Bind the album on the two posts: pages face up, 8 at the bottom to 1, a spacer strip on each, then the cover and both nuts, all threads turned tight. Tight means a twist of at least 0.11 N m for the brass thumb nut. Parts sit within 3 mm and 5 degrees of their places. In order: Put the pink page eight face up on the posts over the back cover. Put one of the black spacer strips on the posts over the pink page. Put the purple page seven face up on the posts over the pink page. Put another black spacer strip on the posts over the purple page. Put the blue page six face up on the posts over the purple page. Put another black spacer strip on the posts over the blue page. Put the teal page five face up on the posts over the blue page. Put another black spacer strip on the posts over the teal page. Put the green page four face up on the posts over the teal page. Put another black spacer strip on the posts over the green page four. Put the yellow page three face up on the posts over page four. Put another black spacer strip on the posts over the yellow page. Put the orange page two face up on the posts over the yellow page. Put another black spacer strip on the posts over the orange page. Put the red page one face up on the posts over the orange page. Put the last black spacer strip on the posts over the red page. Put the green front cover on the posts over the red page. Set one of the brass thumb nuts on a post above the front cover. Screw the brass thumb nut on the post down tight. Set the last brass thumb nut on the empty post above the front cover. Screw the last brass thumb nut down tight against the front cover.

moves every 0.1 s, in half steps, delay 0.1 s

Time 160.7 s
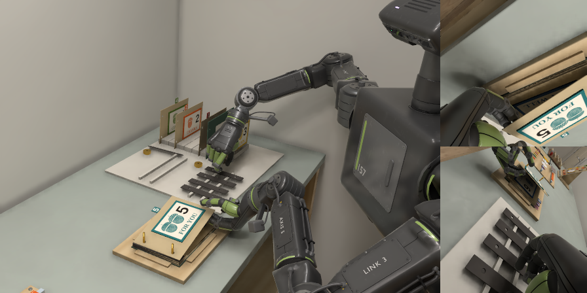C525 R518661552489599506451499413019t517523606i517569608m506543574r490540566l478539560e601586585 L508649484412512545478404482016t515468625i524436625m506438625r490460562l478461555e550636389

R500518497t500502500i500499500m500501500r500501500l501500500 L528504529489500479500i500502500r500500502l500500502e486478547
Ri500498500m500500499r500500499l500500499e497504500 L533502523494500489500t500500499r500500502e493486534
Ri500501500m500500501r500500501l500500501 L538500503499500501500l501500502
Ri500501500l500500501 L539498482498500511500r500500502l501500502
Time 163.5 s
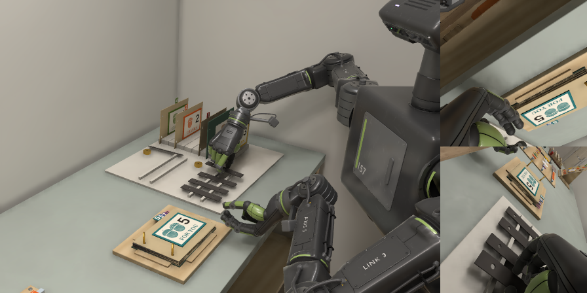C525 R518656551489599506451499413008t518530607i518562608m506544567r490540559l479540554e602586585 L520645474409501542494401489014t516468624i524438625m506439626r490460566l478461560e550634383

R466452422m500500497r500501498l500501498
R456468398501498499500 L500498497
R448480389m500501498r499501498
R448486386
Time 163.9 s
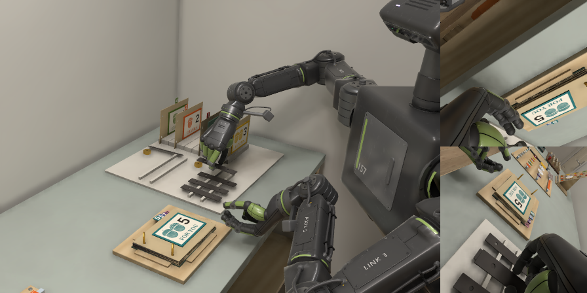C525 R509649532489599506452500413008t518530607i518562608m506544564r490541557l479541552e588586585 L520645474409501542494401489014t516468624i524438625m506439626r490460566l478461560e550633383

R449486384t500507496m500501499r500501499l500501499
R451486386499498501500
R452486387r500502499e390502466
R452486387500500500500e388498453
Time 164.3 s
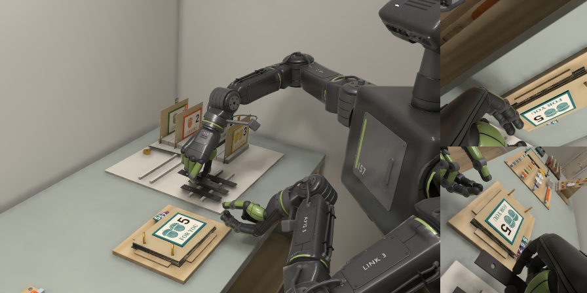C525 R497647507489599506453500412009t518530607i518562608m506545563r490542556l478542551e564587579 L520645474409501542494401489014t516468624i524438625m506439626r490460566l478461560e550633383

R451486386e389500440
R454490383e394502431
R459494383499498501500e404498427
R469504386
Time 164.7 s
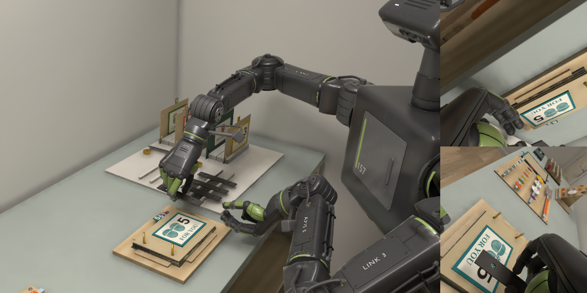C525 R487645482489599506453500412009t518530607i518562608m506545563r490543556l478542551e541587564 L519645474409501542494401489014t516468624i524438625m506439626r490460566l478461560e550633383

R477514393
R484518411501500501500
R492516435
R497508465
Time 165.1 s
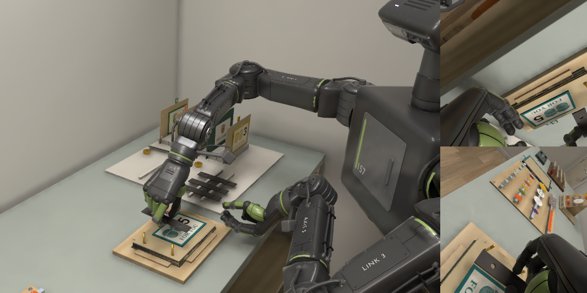C525 R482649462489599507453501412009t518530607i518562608m506545563r490543556l478542551e528589550 L520645473409501542494401489014t516468624i524438625m506439626r490460566l478461560e550633383

hold
hold
hold
R495504485497498497500
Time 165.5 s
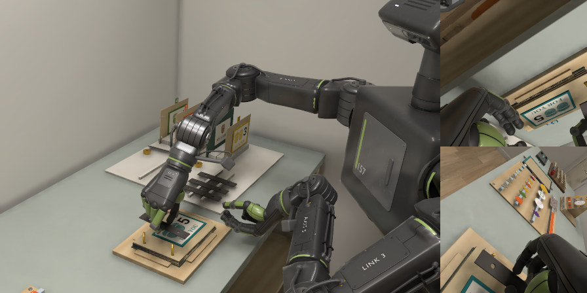C525 R482649461489599506453500412009t518530607i518562608m506545563r490543556l478542551e528590549 L520645474409501542494401489014t516468624i524438625m506439626r490460566l478461560e550633383

R488508472494498492500
R488508472494498492500
R492506479496498496500
R498506487
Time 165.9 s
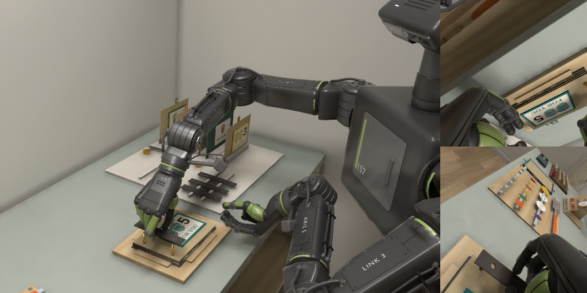C525 R480651456494600502455499411009t518530607i518562608m506545563r490543556l478542551e525592544 L519645473409501542494401489014t516468624i524438625m506439626r490460566l478461560e550633383

R503506497
R503508500500500500500
R503510500
R501510499
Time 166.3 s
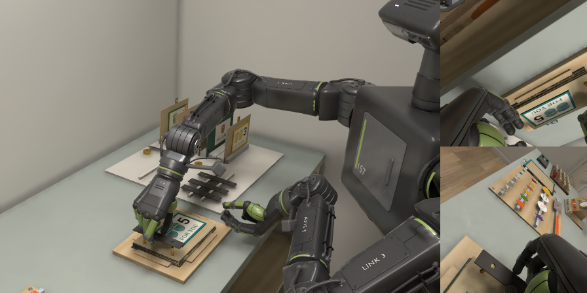C525 R480653456494600502455499411009t518530607i518562608m506545563r490543556l478542551e525593544 L520645474409501542494401489014t516468624i524438625m506439626r490460566l478461560e550633383

R501510499
R503506497
hold
hold
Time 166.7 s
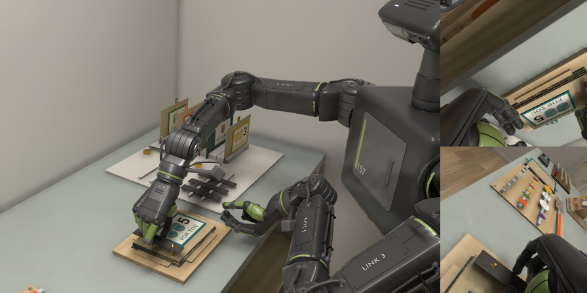C525 R480655456494600502455499411009t518530607i518562608m506545563r490543556l478542551e525594544 L520645474409501542494401489014t516468624i524438625m506439626r490460566l478461560e550633383

R503506500
R503514500
R501520499
R503518497t499505497i501494497e497500494
Rt500502499i501498499e497500494
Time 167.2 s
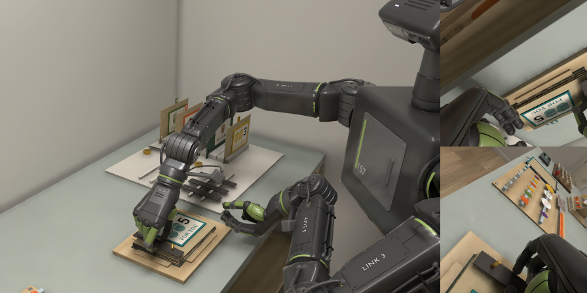C525 R480659456494600502455499411009t518530607i518562608m506545563r490543556l478542551e525595543 L520645474409501542494401489014t516468624i524438625m506439626r490460566l478461560e550633383

Rt500499500i500501500
R503496500t500496501i499503500
R503492500t500494501i499506500
R501480499t499494500i499508500m500499505r500498504l500498504
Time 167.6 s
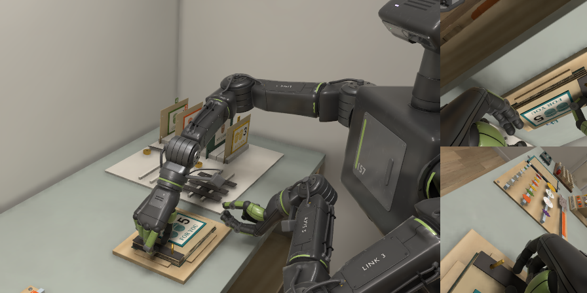C525 R480659456494600502455499411012t518528607i517564608m506545563r490543556l478542551e525595543 L520645474409501542494401489014t516468624i524438625m506439626r490460566l478461560e550633383

R501466499i499505499m500498507r500499503l500499503
R501460499t499499499m500498508r500498507l501498506
R501464499m500500506r500499504
R501476499r500500504l500500503
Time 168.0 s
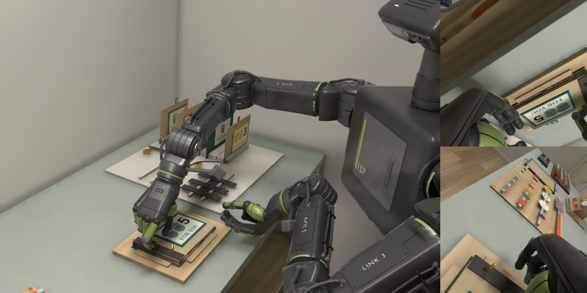C525 R480653456494600502455499411019t517523607i517571608m506543571r490541561l479539556e525592544 L520645474409501542494401489014t516468624i524438625m506439626r490460566l478461560e550633383

Rm500501502r500500502l500500502
Rr500500502l500500502
Rm500500501
Rr500500501
Rt501498504i500504506m500500505
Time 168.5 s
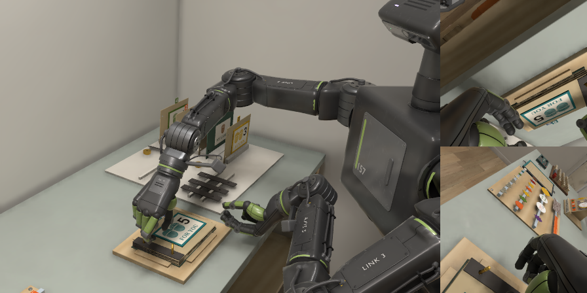C525 R479651456494600502455499411019t517523607i517571607m506544574r490541565l478539559e525592544 L520645474409501542494401489014t516468624i524438625m506439626r490460566l478461560e550633383

Rt501489513i501514515m499505523
Rt501476517i504527517m498528544r500499501
Rt498471512i506528509m499552543
Rt500476504i505516502m501555526
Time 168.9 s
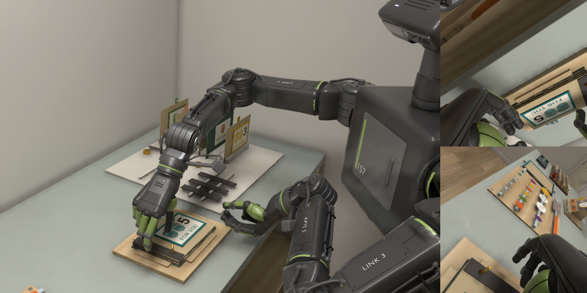C525 R479651456494600502455499411068t517501624i520598626m504569619r490540566l478539559e525592544 L520645474409501542494401489014t516468624i524438625m506439626r490460566l478461560e550633383

Rt498487499i504508499m503537507
hold
hold
R502472513t499506501i500494500m500495499
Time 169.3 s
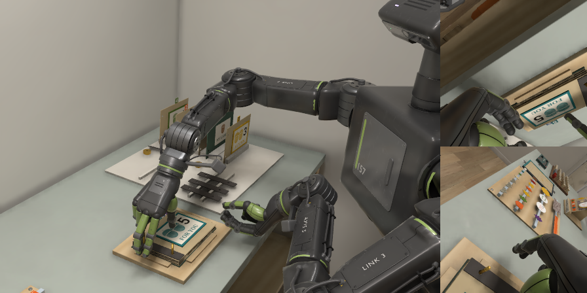C525 R479651456494600502455499411096t516488623i524604625m507605626r490540566l478539559e525592544 L520645474409501542494401489014t516468624i524438625m506439626r490460566l478461560e550633383

R503450532t499511501i500488500m500489499
R501448569t499515501i500488500m500488500e531474551
R501464602t500512500i500488500m500487500e549480570
R500470615t500511500i500487500m500487500
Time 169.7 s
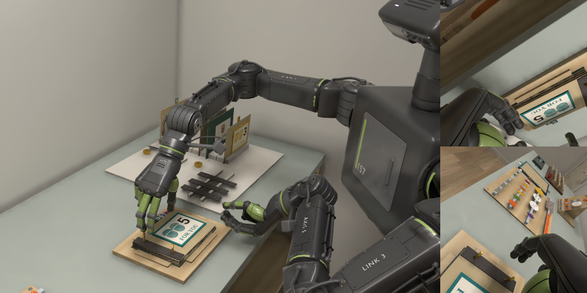C525 R479642470494600502455499411073t515503625i524590625m507592625r490540566l478539559e532587555 L520645474409501543494401489014t516468624i524438625m506439626r490460566l478461560e550634383

R498472619t500512500i500487500m500488500
R498470616t500512500i500488500m500488500
R500470615t500511500i500488500m500488500
R498470616501502499500t500509500i500488500m500488500
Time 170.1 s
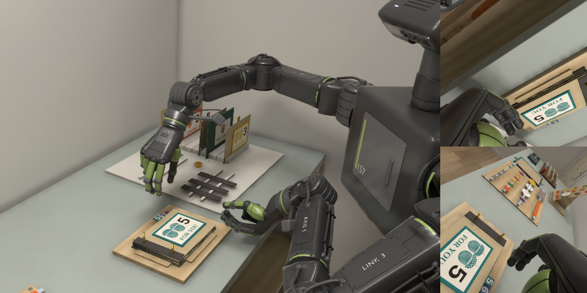C525 R479636496494600502455499411043t515517625i524574625m507576625r490540566l478539559e546587568 L520645474409501542494401489014t516468624i524438625m506439626r490460566l478461560e550634383

R498472619501506499500t500509500i500489500m500488500e555492541
R498474619500512500500t500510500i500495500m500493500e555492535
R498476619500516500500t500509500i500496500m500495500e553496531
R498478619500522500500t500504500m500497500e552498524
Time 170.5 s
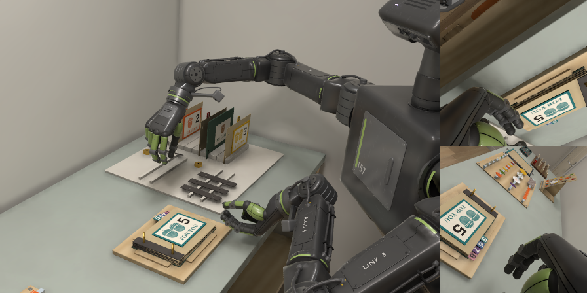C525 R478631523494600502448499415022t515528625i524564625m507565625r490540566l478539559e558586576 L520645474409501542494401489014t516468624i524438625m506439626r490460566l478461560e550633383

R500478617500526500500m500499500e547496522
R498480619500534500500t501506498i500496499m500496499r500500499l500500499
R498482619500538500500t500502500i500499500m500499500r499500500l501500500
R498484619500544500500i500501500r499500500
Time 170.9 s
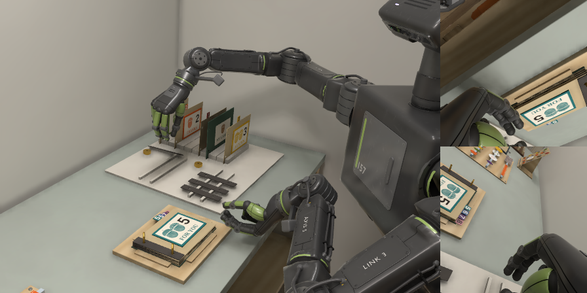C525 R477627549495600502429498430013t516533624i524561625m507561625r490540566l479539559e568585581 L520645474409501542494401489014t516468624i524438625m506439626r490460566l478461560e550633383

R498486619500550500500r500500501l500500501
R498488619499556501500i500501500
R498488616499560501500
R500490612497562500500
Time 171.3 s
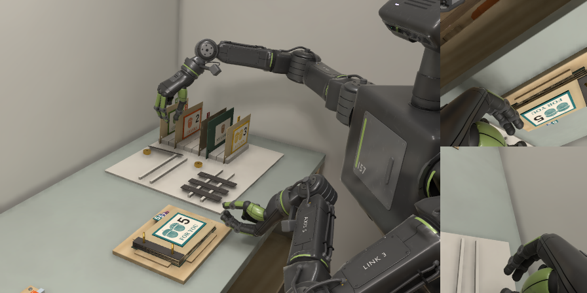C525 R477625575496600502407497464016t515531625i524562625m507562625r490540566l478539560e575585583 L520645474409501542494401489014t516468624i524438625m506439626r490460566l478461560e550633383

R499490609497562500500
R499492609500562500500
R498492608500562500500
R498492605500562500500
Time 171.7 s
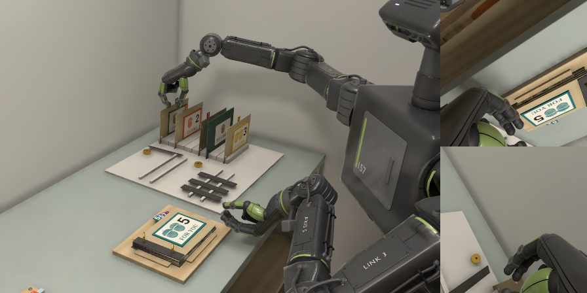C525 R476624600497600501401497511016t515531625i524562625m507562625r490540566l478539560e575585583 L520645474409501542494401489014t516468624i524438625m506439626r490460566l478461560e550633382

R499492600500560500500
R499494584500550500500
R498494564500538500500
R500494533501520501500
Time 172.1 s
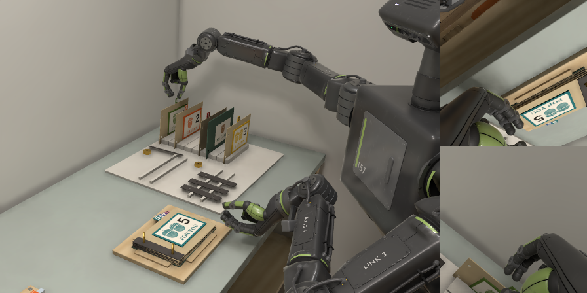C525 R476623619498600501412498547016t515531625i524562625m507562625r490540566l478539560e569585581 L520645474409501542494401489014t516468624i524438625m506439626r490460566l478461560e550633382

hold
hold
hold
hold
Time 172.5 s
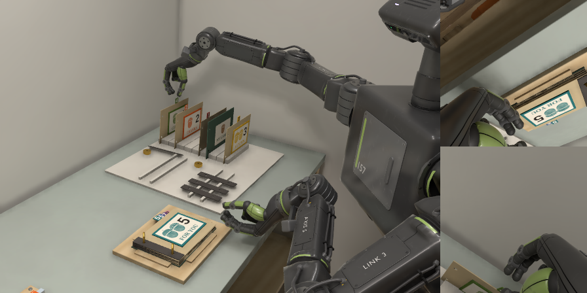C525 R476623621497600502413497549016t515531625i524562625m507562625r490540566l478539560e569585581 L520645474409501542494401489014t516468624i524438625m506439626r490460566l478461560e550633382

hold
R503522497503500506500t500503499m500499500
R504546496506502511500t501509498i500497499m500497499r500500498l501500499
R507548496505502510500t500503499i500499500m500499500r500500499l501500500
R504538496t500506498i500497499m500497499r500500498l500500498
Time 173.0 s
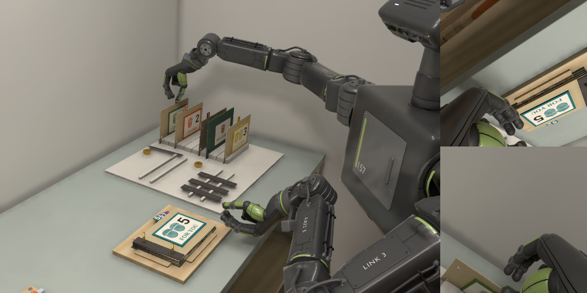C525 R476630620493600504414491550009t516536623i524561625m507560625r490540566l479539559e573586582 L520645474409501542494401489014t516468624i524438625m506439626r490460566l478461560e550633382

R503522497t499501501i500497501m500496501r500500501l500500501
R501508496t500500501l500500501
Rt500500502i500497501m500496501
Rt500503501i500494500m500494500
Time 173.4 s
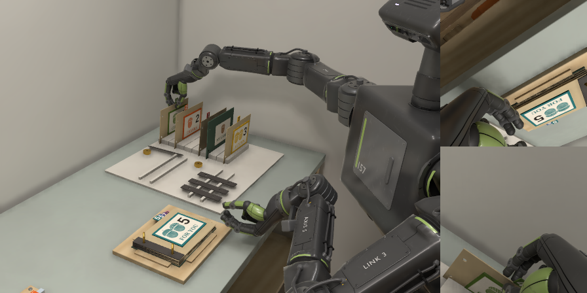C525 R476634620492600505414490550005t515537624i524558626m507557626r490540566l479539560e574586582 L520645474409501542494401489014t516468624i524438625m506439626r490460566l478461560e550633382

Rt500504500i500494499
Ri500496499m500498499
Rt501508497i499497499m499496498r500500499l500500499
Rt501515494i498495498m499493496r500500497l501500497
R503484497t502518493i498492497m499491495
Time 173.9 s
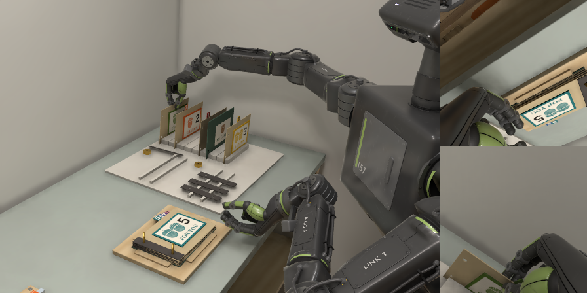C525 R476634620492600505414490550000t515540624i524553625m506553626r490540566l479539559e574586582 L520645474409501542494401489014t516468624i524438625m506439626r490460566l478461560e550633382

R503462497t502516493r500500497l501500497
R492446482t502516494r500500497l501500497
R476442453r500500497
R459448424r500500497l500500498
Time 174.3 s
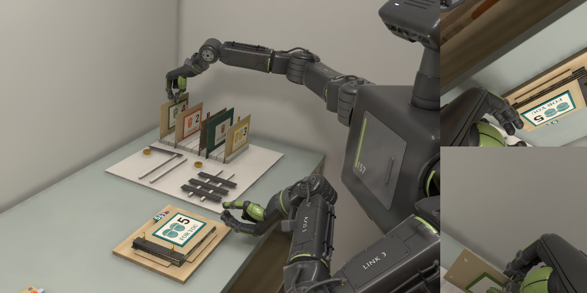C525 R474626618491600504414490550000t515541624i524553625m506552625r490540562l479539555e572586582 L520645474409501542494401489014t516468624i524438625m506439626r490460566l478461560e550633382

R450456407r500500497l500500498
R446464400
R446466400r500501498l500501498
R447464399 L503498506497506509500t499502500i500498500m500498500
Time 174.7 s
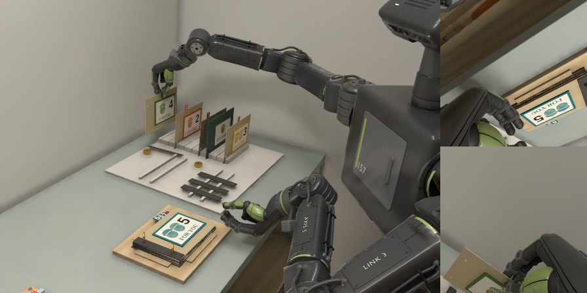C525 R463618598491600505414490550000t515541624i524553625m506552625r490540559l479539553e562585578 L519645474409501542494401489014t516468624i524438625m506439626r490460566l478461560e550633382

R447464399e439488468 L503500514495514520500
R474468402489500498500t501516494r499501499l500501499 L504500523493520531500
R520478409469500495500 L507500531489526541500
R565492424454500493500 L508500538486532547500
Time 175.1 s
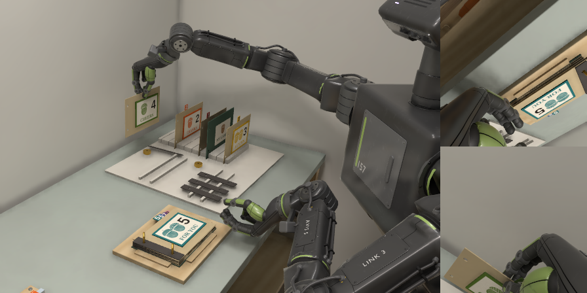C525 R455611576493600498414494550000t515541624i524553625m506552625r490541557l478541552e555583575 L520645478416488553510401494018t515470624i524437625m506437626r490460566l478461560e550631382

R593498439446500491500r500501499l500501499 L507498542485534549500
R603502446442502489500 L506498541485532549500
R603504446439502489500 L504498539485532549500
R603506443439500489500 L503496538485534549500
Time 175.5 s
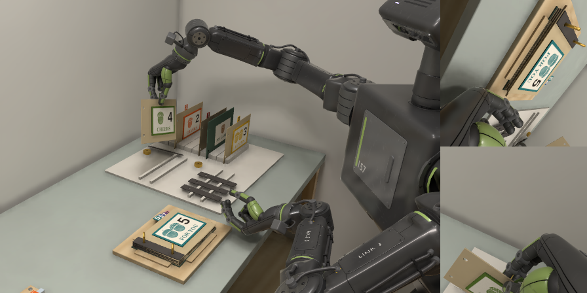C525 R474612561498592460415520548000t515541624i524553625m506552625r490542556l478542551e571584582 L522644488440468573544410498018t515470624i524436625m506437626r490460566l478461560e547627384

R604506441439500489500e600500522 L500496538486534547500
R601506444440502491500e598504515 L500496541486532547500e488488507
R599506447443502491500 L502492545486532547500e493496516
R588504453449500493500 L500486550490524537500e492492526
